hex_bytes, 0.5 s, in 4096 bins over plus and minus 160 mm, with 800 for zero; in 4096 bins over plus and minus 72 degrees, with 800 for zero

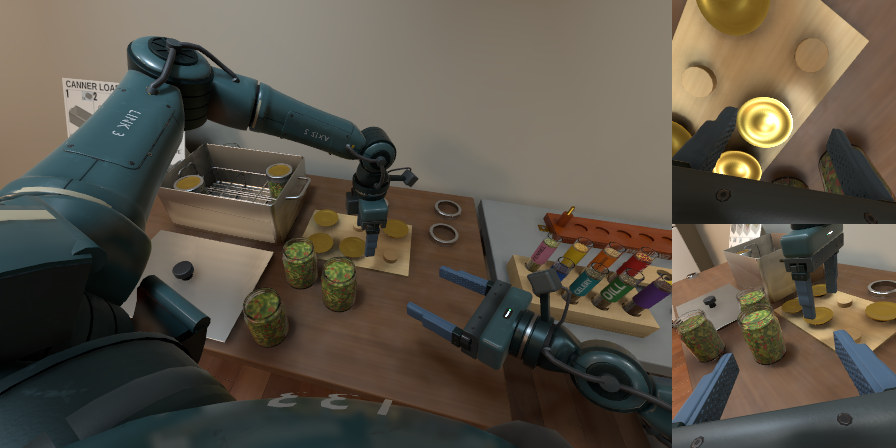R 153 384 254, -69 26 67, 70 1 71, 88. L 65 442 437, 0 100 1, 12 1 -99, 83. Base. Head 33 43. Camera 520, 0 68 73, 100 0 0

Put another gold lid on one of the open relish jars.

80080080080080080033972C7137F38007FF7AB3F4800800800800800
